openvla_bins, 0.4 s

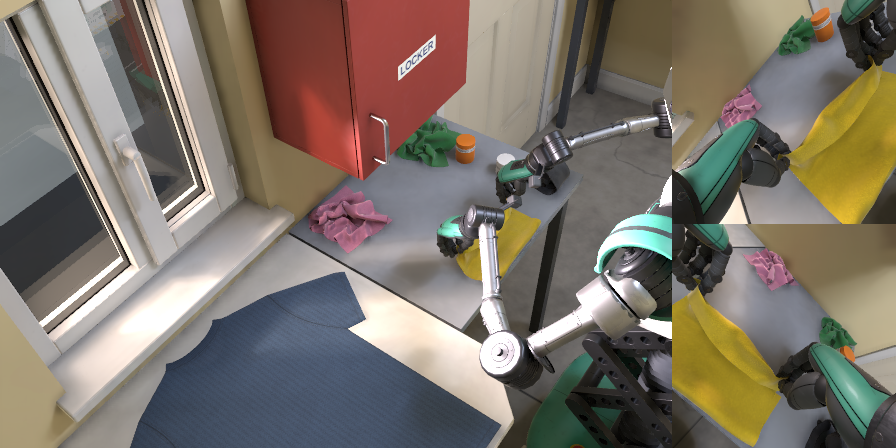R 452 -59 1824, 17 69 70, -86 -25 45, 0, tips 15 51 120, 22 58 126, 4 51 123, -12 50 122, -28 52 109. L 307 63 1734, 14 72 68, 52 53 -66, 0, tips 14 -49 120, 21 -56 126, 4 -56 125, -12 -49 122, -28 -51 109. Base. Camera 2169, -9 -67 -73

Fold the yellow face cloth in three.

127 126 128 127 126 125 0 128 128 128 128 128 128 128 128 128 128 128 128 128 128 128 128 127 126 128 129 128 0 128 128 128 128 129 128 128 128 128 128 128 128 128 128 128 128 128 128
